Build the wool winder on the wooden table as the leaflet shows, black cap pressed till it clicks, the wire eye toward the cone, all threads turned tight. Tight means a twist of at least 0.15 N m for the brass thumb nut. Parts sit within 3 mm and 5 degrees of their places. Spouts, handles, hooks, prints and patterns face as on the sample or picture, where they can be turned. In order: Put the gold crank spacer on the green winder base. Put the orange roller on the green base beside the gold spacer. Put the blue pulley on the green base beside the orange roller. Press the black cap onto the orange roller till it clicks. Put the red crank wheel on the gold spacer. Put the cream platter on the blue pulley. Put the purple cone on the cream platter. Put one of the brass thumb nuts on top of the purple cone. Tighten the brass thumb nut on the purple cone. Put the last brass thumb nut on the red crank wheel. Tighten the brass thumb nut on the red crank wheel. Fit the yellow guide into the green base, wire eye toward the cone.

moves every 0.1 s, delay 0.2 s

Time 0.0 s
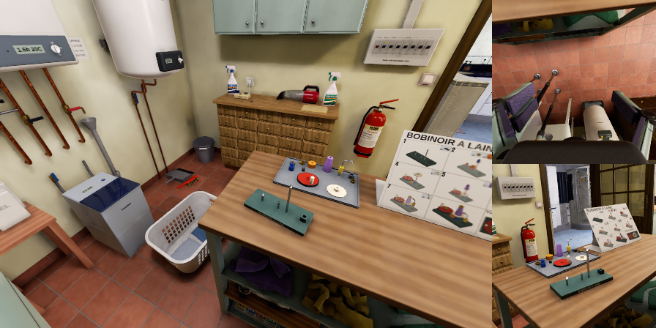C534 R619581238500600500588500452120e566560177

hold
B504501501
B514505503
B527510505
B540516507
B550520509
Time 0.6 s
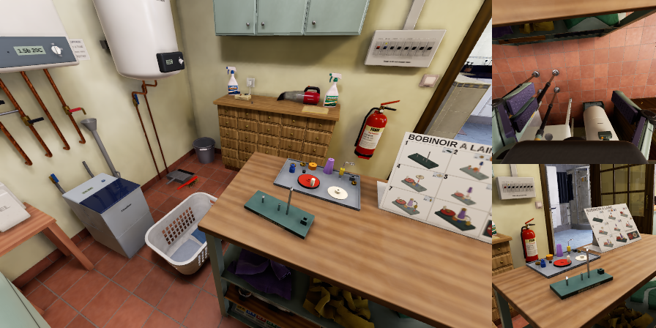C534 R619581238500600500588500452120e565561176

B555521511
B557522512
B557522511
B553520510
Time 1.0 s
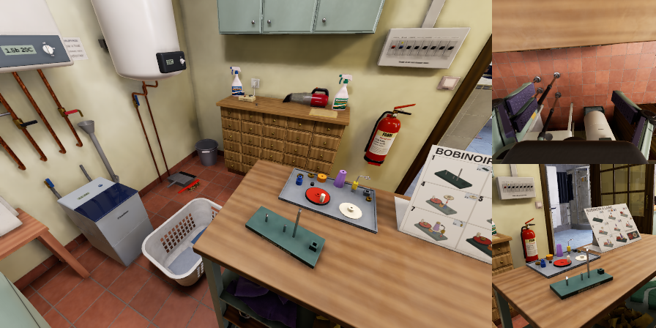C534 R619581238500600500588500452120e565561174

B546518509
B534513507
B521508504
hold
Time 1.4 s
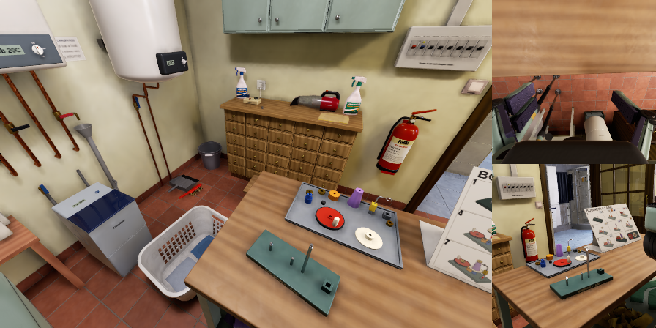C534 R619581238500600500588500452120e566560177

hold
hold
hold
hold
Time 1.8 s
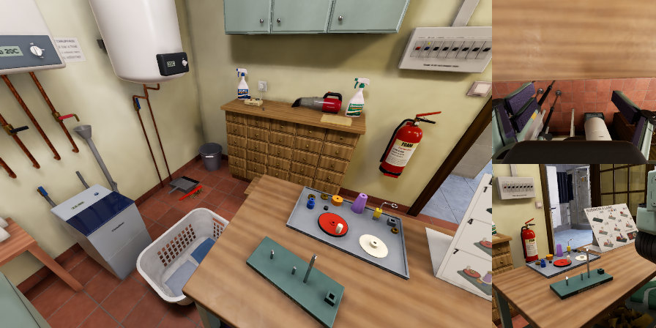C534 R619581238500600500588500452120e566560178

hold
hold
R499492505500499500500e498488503
R498486513500498500500e496473508
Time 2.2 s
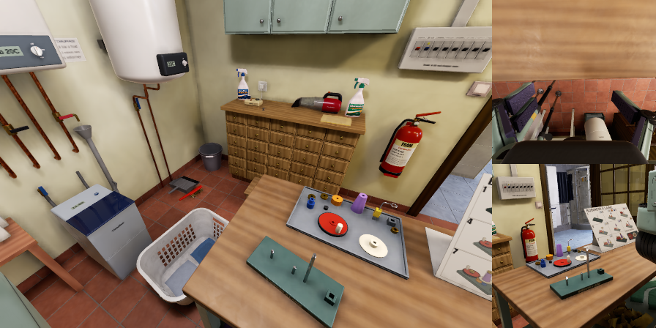C534 R619581238500600500588500452120e566561177

R496488529500495500500e501470515
R494494545500492500500e512479521
R493500553500490500500e521489525
R493502557500489500500e527495529
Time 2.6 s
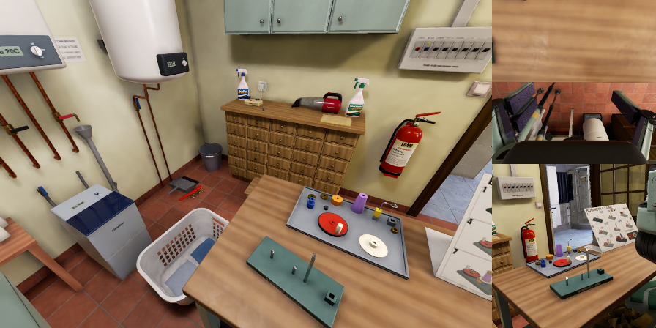C534 R617576246500600500590500456120e565552181

R493503555501490500500e529501532
R493503556501490500500
R493503555501490500500
R492502556500490500500
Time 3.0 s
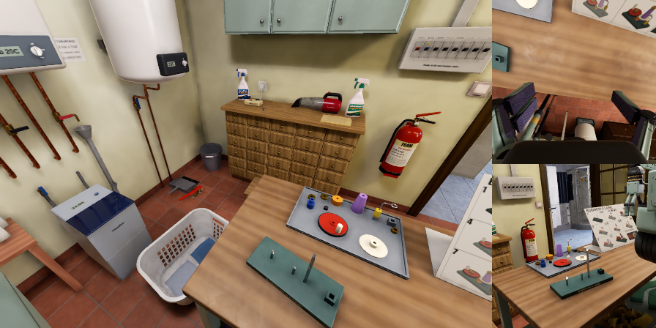C534 R614577270500600500596500470120e576549193

R492503555500490500500
R493503555501490499500
R493503555501490499500
R493503555501490500500
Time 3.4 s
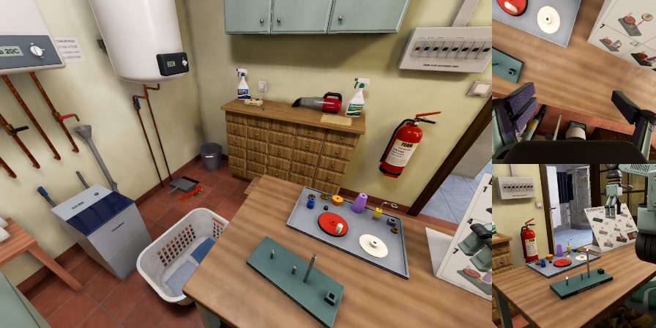C534 R611578294500600499599500485120e586548210

R492503556501489500500
R493503556501489500500e508498550
R493503553501490499500e504497547
R494505548501491499500e502500544
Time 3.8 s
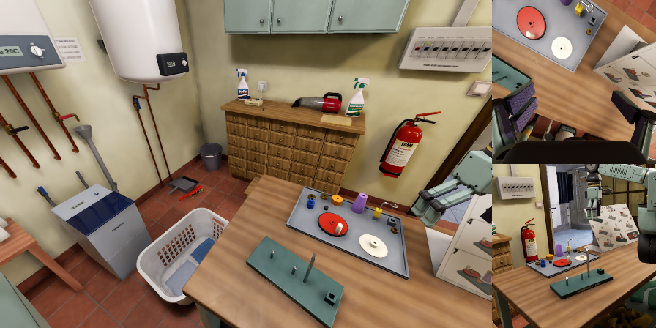C534 R607579317499600500600501500120e593549231

R496510533500494500500
R498513518500497500500
R500509506
hold
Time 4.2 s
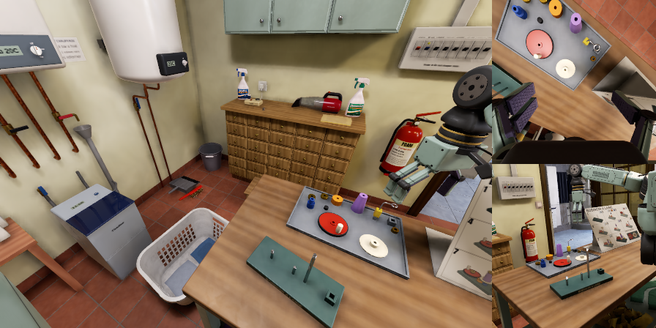C534 R605582334499600499599501511120e594549249

hold
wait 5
R500500499
hold
hold
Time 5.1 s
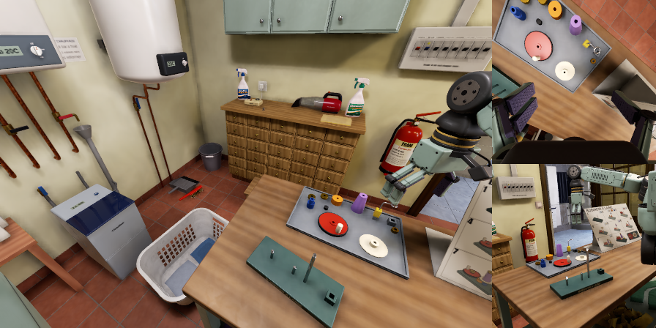C534 R605584335500600500599500512120e594550250

hold
R504498503500499500460
R508498505500498500460
R515512510500497500460
R520530513501497500460e505514508
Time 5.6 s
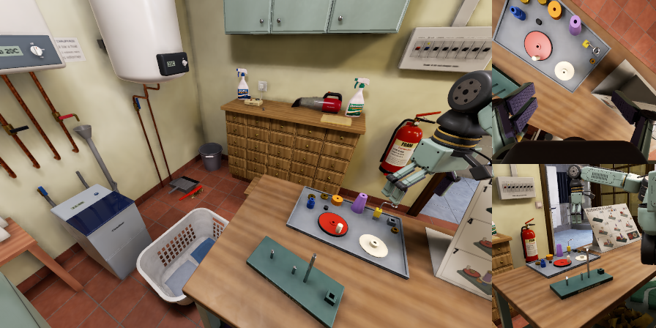C534 R606583336500600500599500513119e594550250

R524541515501497500460
R524542515500496499460
R522540513500496499460
R518537511500497499460
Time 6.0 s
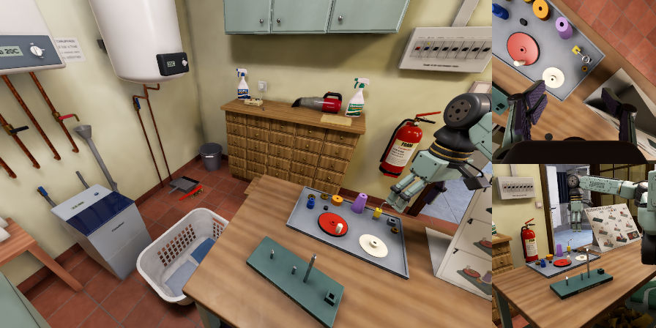C534 R615596341499600500599501517089e596555255

R512530507501498499460e503512505
R505519504501499500462
R502509501
hold
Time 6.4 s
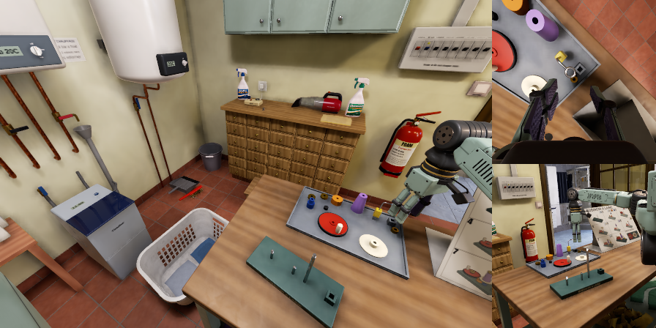C534 R621611345500600500598500521048e598564259

hold
R500500500
hold
hold
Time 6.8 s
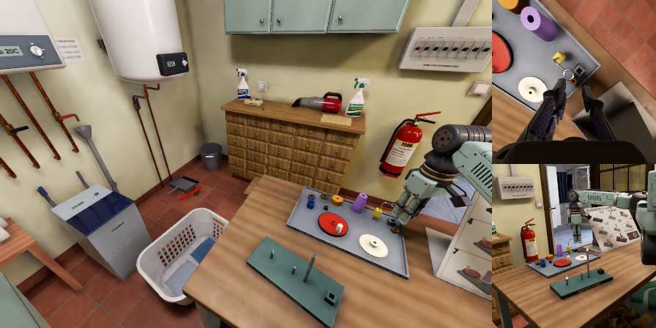C534 R622612345500600500598500521028e598565259

R499510499
R499520498
R499528498
R500528499
R500522499
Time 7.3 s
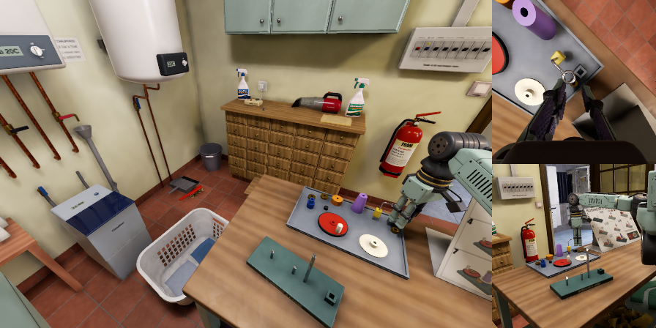C534 R621617345500600500598500521028e599567258

R500514500
R500507500e500500499
hold
hold
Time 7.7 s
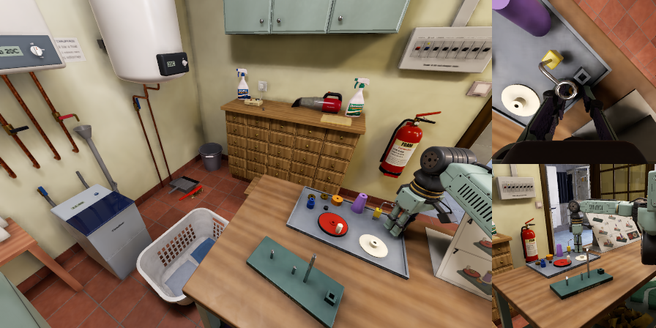C534 R621626345500600500598500521028e600572257

R500500500500500499484
hold
hold
hold
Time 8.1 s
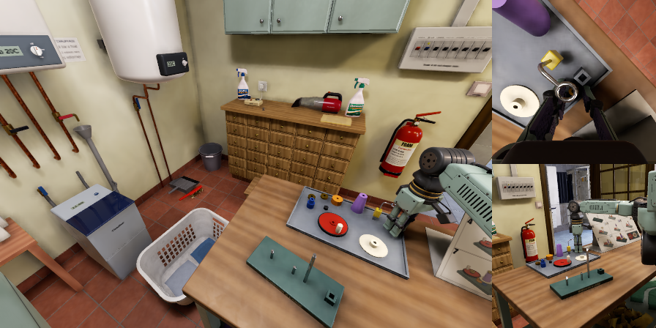C534 R621626345501600500598499521024e600571257

hold
hold
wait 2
R498490499
R494481495
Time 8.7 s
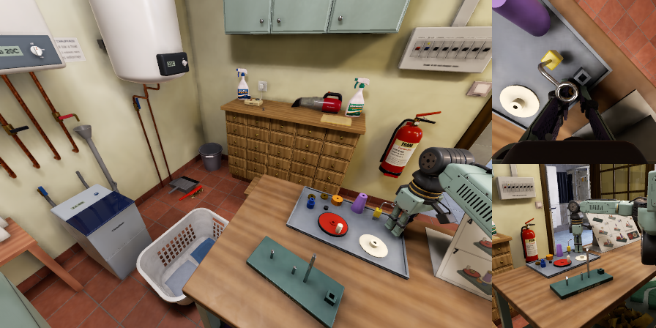C534 R621626345501600500598499521016e600571257

R483478484
R471481473e500487469
R463483466e499487462
R460486463e498491462
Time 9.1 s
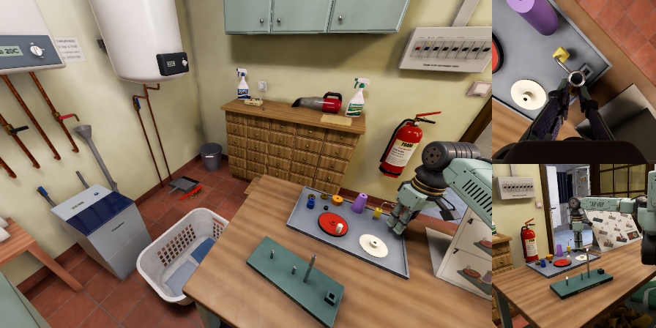C534 R618620342501600500598499521016e600569254

R459489462e496492462
R460489463e494492464
R459489463e493493466
R458489463e492493467
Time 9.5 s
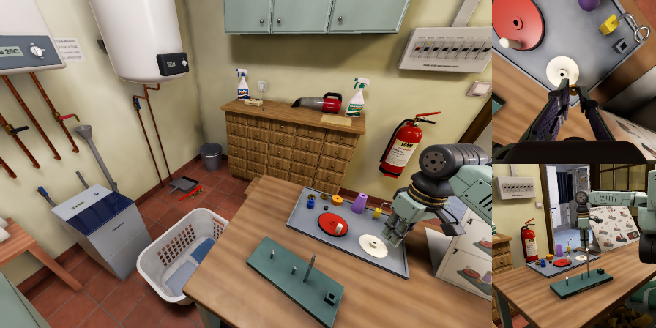C534 R600613325502600501598498521016e598563233

R458489462e490492467
R459488462e489493468
R459488463e489496470
R458489462e487495470
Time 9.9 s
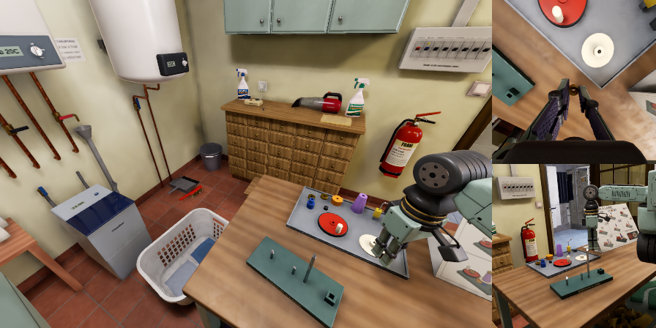C534 R585609311502600501598498521016e595561222

R459489462e486495471
R458488462e485495472
R457488464e486496475
R456489469e487493481
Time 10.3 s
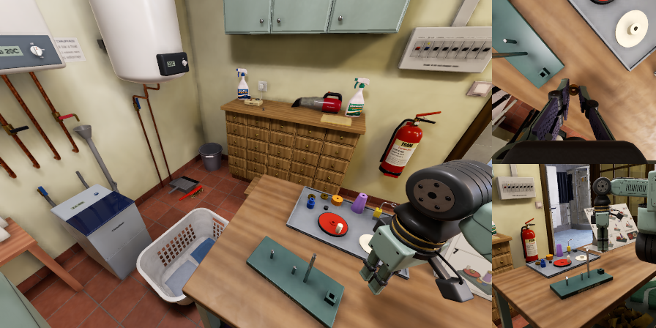C534 R568604296502600501598498521016e590559209

R454489484e493483499
R451489502e499471520
R456491523e510470548
R463494539e521483571
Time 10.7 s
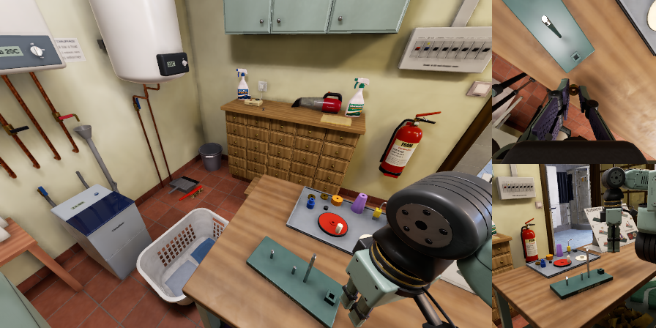C534 R547599284502600501598498521016e585551205

R468495548e525496586
R471496550e520506590
R471499550e511508586
R472505548e502511579
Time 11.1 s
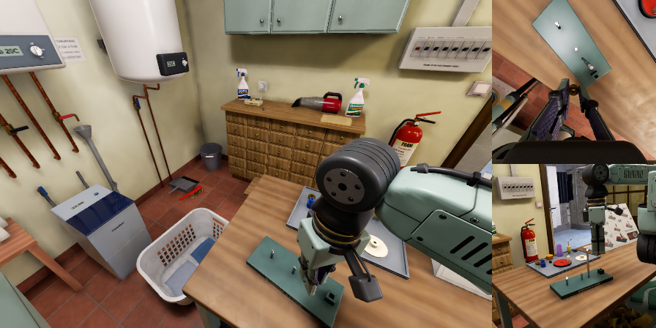C534 R534596297501600499598499521016e591546229

R476518541e498511561
R480530534e496509545
R489533520e498508525
R496528507e502509509
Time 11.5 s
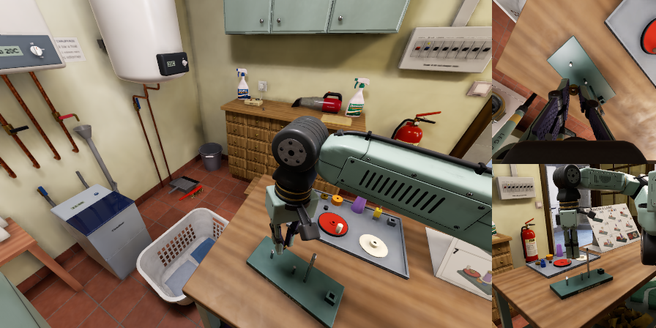C534 R521601318501600499598499521016e592550265

R499518501e503508501
R499510501e502505501
R500503501e501502500
hold
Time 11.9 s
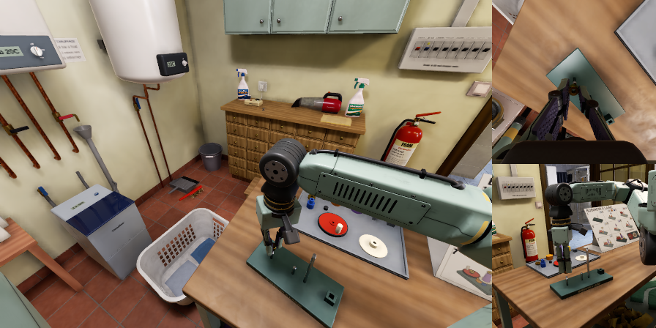C534 R519611321501600500598499521016e592553268

hold
R500501501
R501503502
R502504502
R502505501
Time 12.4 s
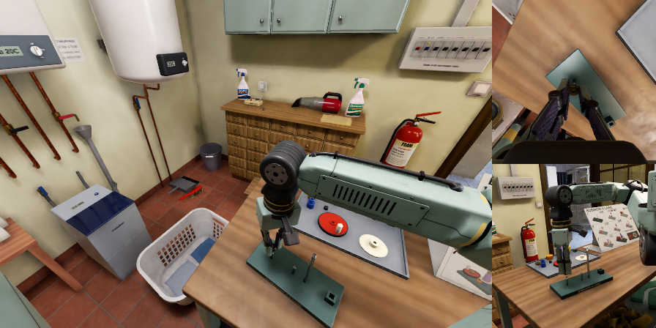C534 R520611321501600500598499521016e592553268

R501505500
R500505500
R499505500
R499506500
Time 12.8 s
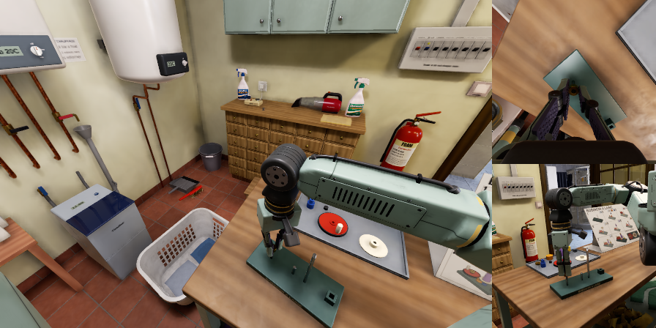C534 R520614322501600500598499521016e593554268

R500507500
R500506500
R500504500
hold
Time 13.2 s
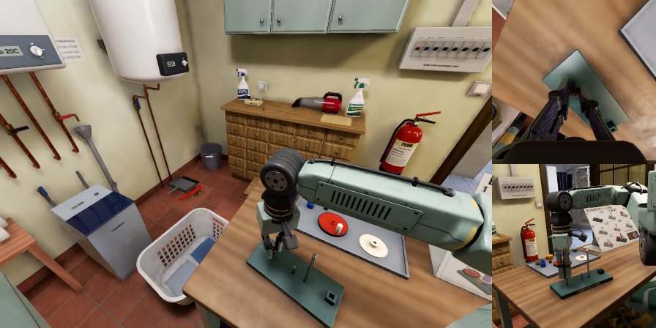C534 R520616322501600500598499521016e593555269

hold
hold
R500508501
R500515501
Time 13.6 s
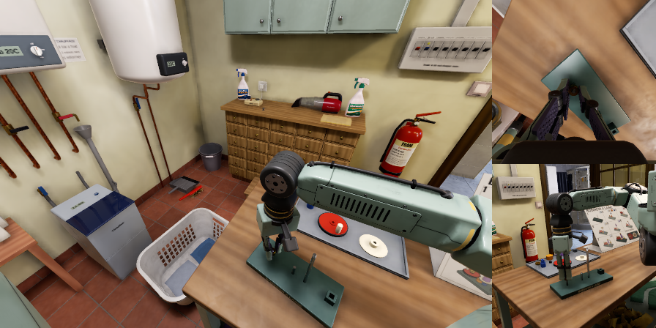C534 R520617321501600500598499521016e593556269

R500515501e501503502
R500510501
R500505501
hold
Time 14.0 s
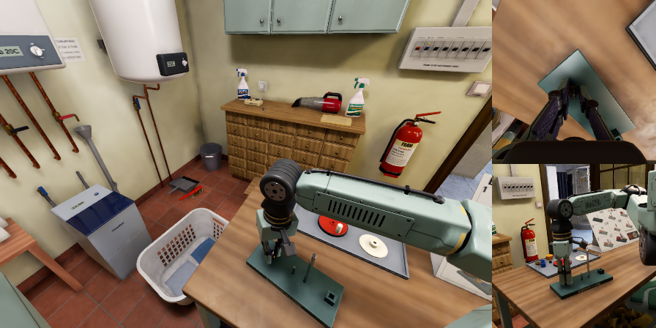C534 R520622322501600500598500521016e594557270

hold
hold
R500500501500500500513
hold
R500500500
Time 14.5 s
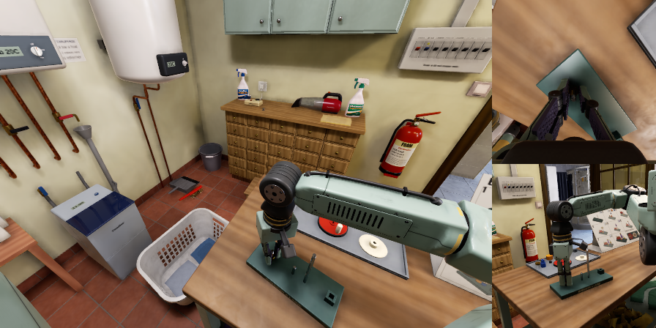C534 R520623322501600500598499521016e594558270

hold
hold
hold
hold
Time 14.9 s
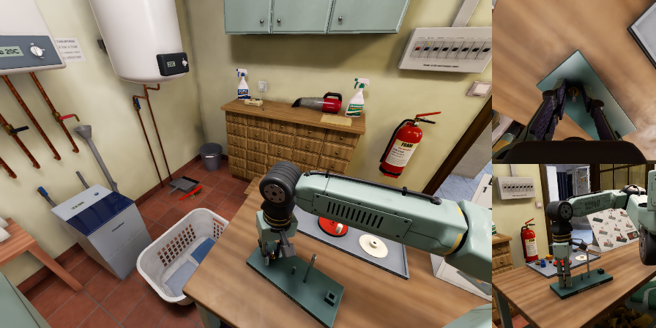C534 R520623322501600500598499521029e594558270

hold
R500490500
R501478501
R504464503501499500500
R510457508501498500517e498487490
R522464518502497501500e500494489
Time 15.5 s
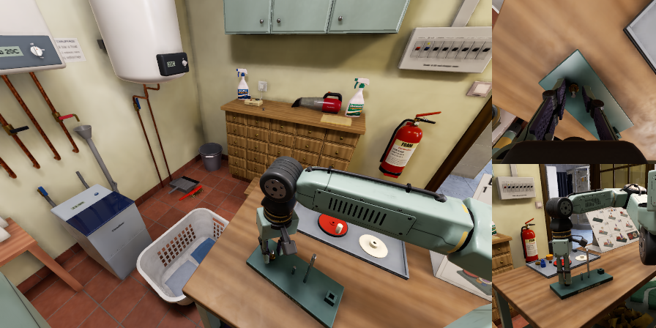C534 R520617322501600500598499521029e593555268

R535477528502497501500e505505489
R542492533503496501500e507513492
R545500535504495501500e507518495
R544505535504495501500e506517497
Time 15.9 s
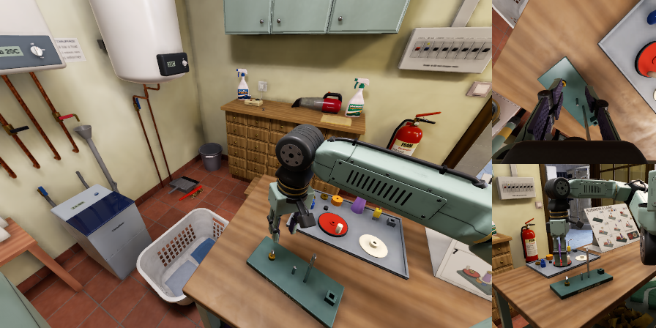C534 R529604329499600503597500525044e594554265

R545506535504495501500e504515500
R546507536504495500500
R545507536505495500500
R544507536505495501500e502515507
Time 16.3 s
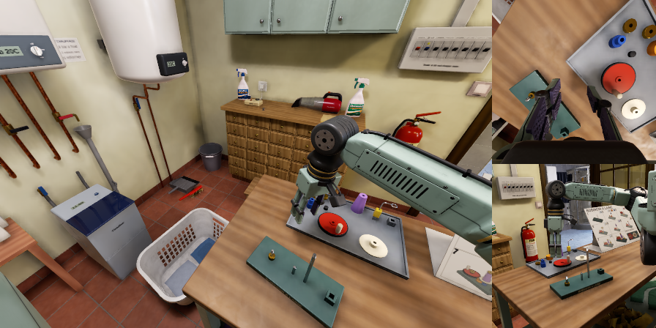C534 R547605343497600507595501532046e596561263

R545506536504495501500e500512511
R545506536504495501500e499510512
R544507536505495501500e498510515
R543508535505495500500
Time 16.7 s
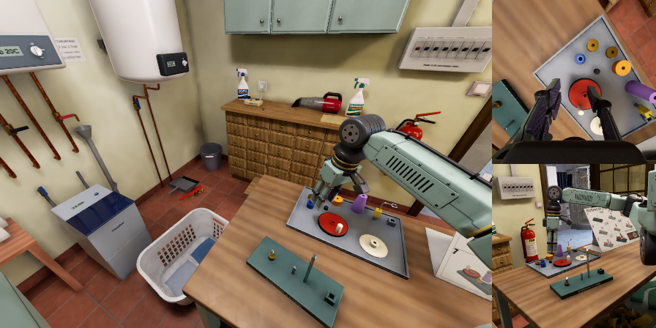C534 R566607358494599512592501538046e597567267

R539509532504496500500
R527512522503497500500
R516514512
R505510505
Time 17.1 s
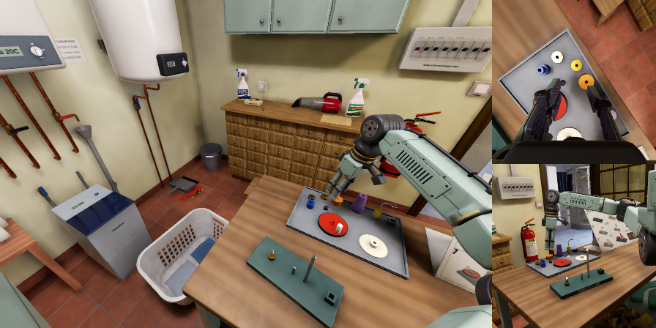C534 R583610372490598517589501545046e596572274

hold
hold
hold
R501507499
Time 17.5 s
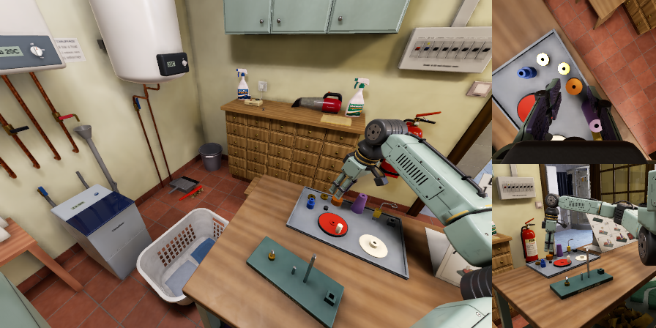C534 R587614376490598518589500546046e595575276

R501515499e502506496
R500520499e502507497
R500518500
R500515500
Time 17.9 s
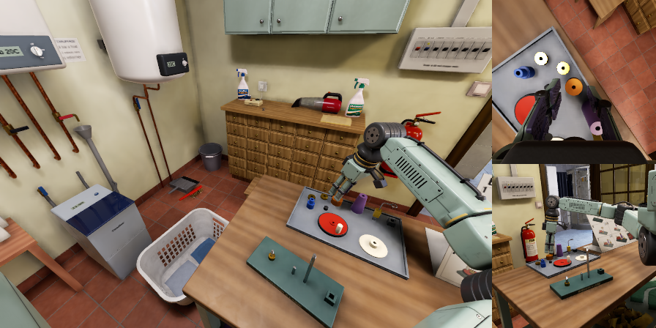C534 R588618375491598518589500546046e596576276

R500511500
R500506500
hold
hold
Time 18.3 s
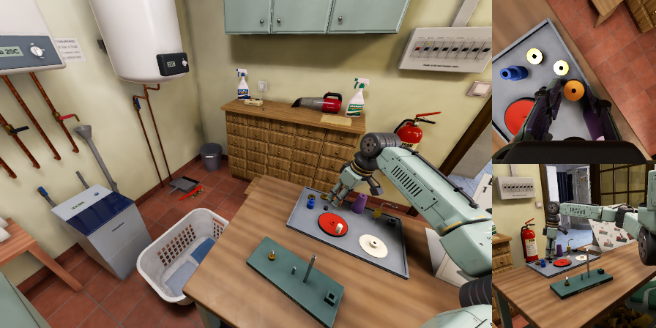C534 R587624375491598518589500546047e596579275

R500500500500500500484
hold
hold
hold
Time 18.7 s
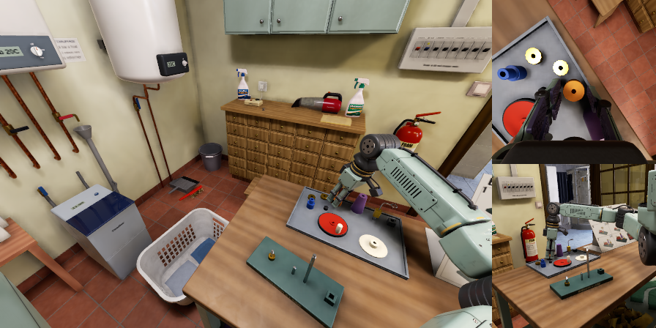C534 R588625375491598518589500546044e596580275

hold
hold
R500500500500500500494
hold
hold
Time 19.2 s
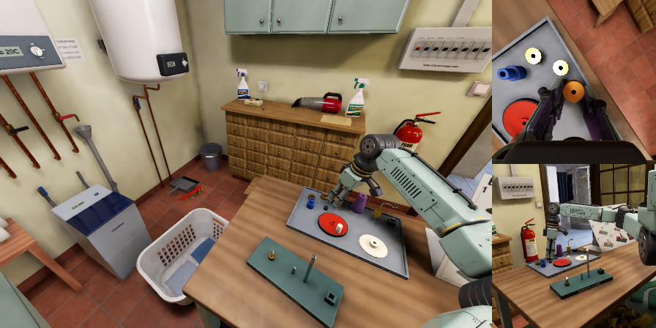C534 R588625375491598518589500546035e596580275

hold
hold
R499491499500501500500
R496481497500503500500
R487473488500510500500e502484488
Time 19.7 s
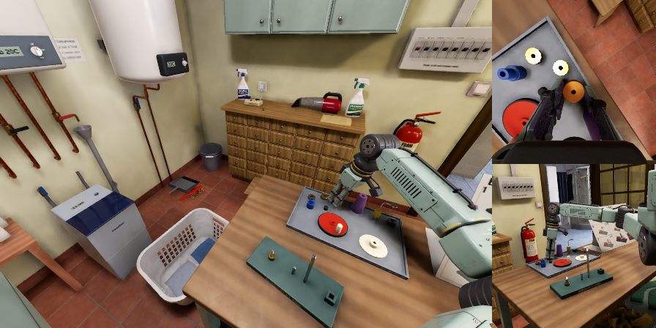C534 R587623375491598518589500546035e596579275

R478471478500518500500e504480479
R471471470500524500500e504478475
R468473467499527501500e502477476
R466475466499528501500e500475478
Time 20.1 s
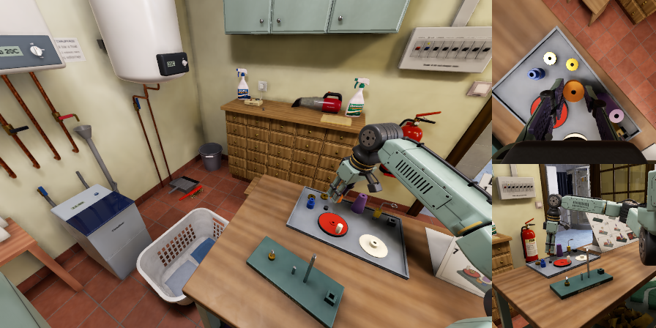C534 R581613369495598521596499529035e597574270

R466475466499528501500e498474480
R465474466500528501500e496472482
R466474466500528501500e493470485
R466475466499528501500e491469487
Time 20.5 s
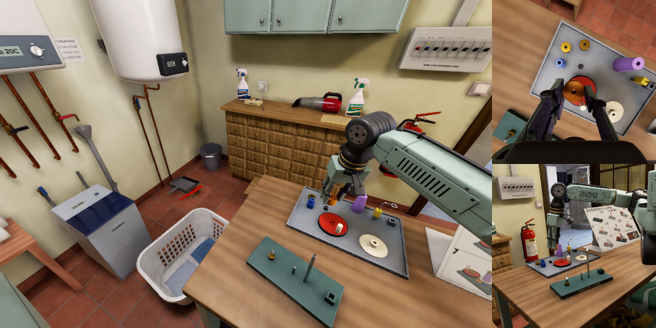C534 R567602355503598521599499489035e598563260

R466476466499528501500e490471490
R466475467499528501500e493481498
R466474466499528501500e491480499
R466474466499528501500e488475498
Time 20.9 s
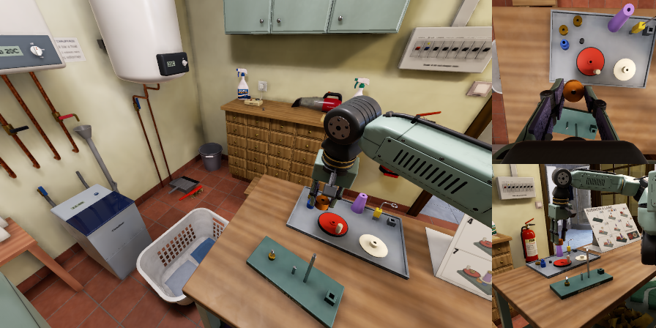C534 R551590339512598518584500446035e594549254

R466475466499528500500e489478502
R466477464499529500500e490480502
R469484463499529501500e492486503
R480502464499525501500e497494494
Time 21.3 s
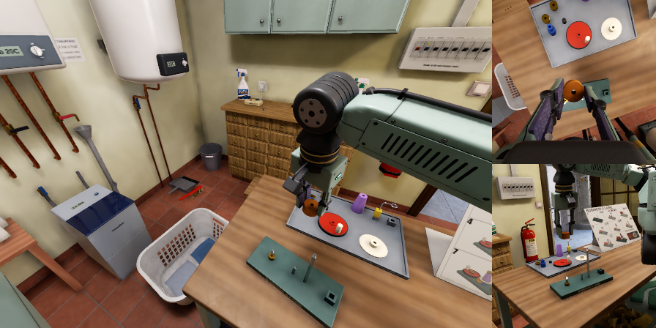C534 R539581326517598513560500420035e590542254

R491521467499520501500e502501485
R499539479500512501500
R501548492
R501551499e515531513
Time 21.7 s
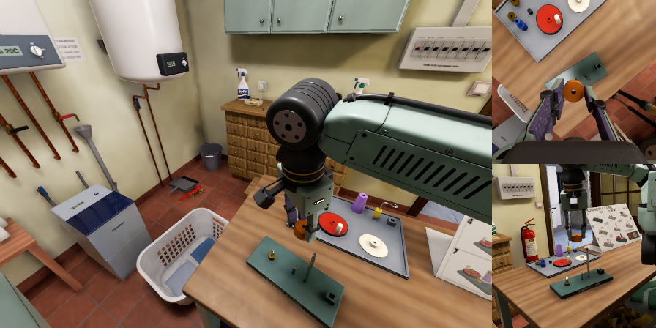C534 R532585312520598507531500405035e588538251

R500549500e514533518
R499539500500500500500
R499526499
R499516499
